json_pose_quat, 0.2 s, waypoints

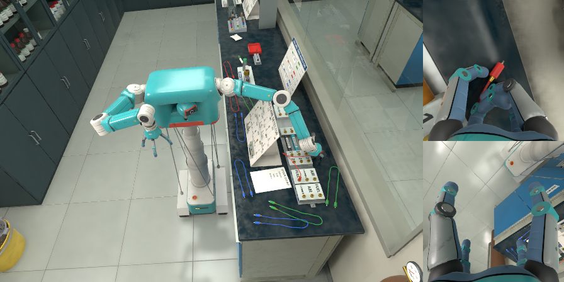R 401 -120 1186, 0 0 -100, 0 100 0, 126, tips 0 -73 123, 72 0 123, 0 72 123, -72 0 123. L 286 808 867, -29 55 -79, -36 70 62, 0, tips 0 -16 98, 20 0 123, 0 16 74, -20 0 123. Base. Camera 1345 229 2226, -67 -5 -74, 3 100 -8
{"right": {"position": [0.401, -0.120, 1.186], "rotation": [0.001, 0.000, -1.000, 0.000], "gripper": 0.126, "thumb": [0.000, -0.073, 0.123], "index": [0.072, 0.000, 0.123], "middle": [0.000, 0.072, 0.123], "ring": [-0.072, 0.000, 0.123]}, "left": {"position": [0.286, 0.808, 0.867], "rotation": [0.078, 0.225, -0.918, -0.317], "gripper": 0.000, "thumb": [0.000, -0.016, 0.098], "index": [0.020, 0.000, 0.123], "middle": [0.000, 0.016, 0.074], "ring": [-0.020, 0.000, 0.123]}, "base": [0.000, 0.000, 0.000]}

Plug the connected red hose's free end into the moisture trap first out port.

{"right": {"position": [0.401, -0.119, 1.186]}, "left": {"position": [0.285, 0.808, 0.859], "rotation": [0.078, 0.229, -0.917, -0.316], "thumb": [0.000, -0.023, 0.085], "index": [0.019, 0.000, 0.124], "middle": [0.000, 0.018, 0.079], "ring": [-0.019, 0.000, 0.124]}}
